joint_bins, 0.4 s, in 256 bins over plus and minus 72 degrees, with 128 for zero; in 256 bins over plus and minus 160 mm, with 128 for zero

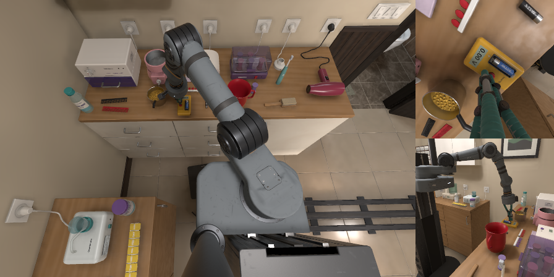R joints -29 -3 69 87 -15 14 52, 595 311 48, 18 7 -98, -21 -97 -11, 2. Torso joints 913. Base. Camera -1 168 903, 40 -1 -92, -2 -100 0

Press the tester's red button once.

128 128 131 125 128 127 128 0 128 128 128 128
